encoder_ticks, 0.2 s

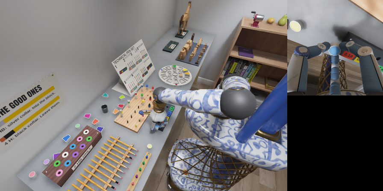R joints -93 61 -70 128 77 58 67, 342 217 72, 0 1 -100, -5 -100 -1, 22, tips 0 -20 146, 16 9 146, -16 9 146. Torso joints 579. Base. Camera 178 704 822, 33 -63 -70, -88 -47 2
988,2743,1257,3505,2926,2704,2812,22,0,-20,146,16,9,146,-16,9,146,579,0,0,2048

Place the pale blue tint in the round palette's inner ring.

1073,2712,1224,3527,2889,2709,2644,7,0,-15,144,8,5,143,-8,5,143,578,0,0,2048
